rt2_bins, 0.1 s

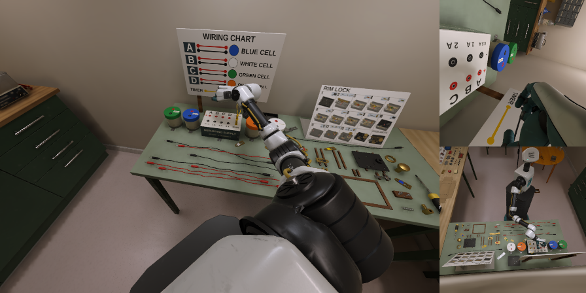R 623 -515 207, 74 -48 -47, 51 86 -6, 26, tips 17 19 106, 16 75 107, 6 44 75, -10 40 66, -21 39 59. Base. Head -38 50. Camera 57 -53 657, 50 -39 -77, -61 -79 0

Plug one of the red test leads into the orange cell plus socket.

0 118 126 125 132 140 133 186 128 128 128 128 128 128 128 128 128 128 128 128 128 128 128 128 128 128 128 128
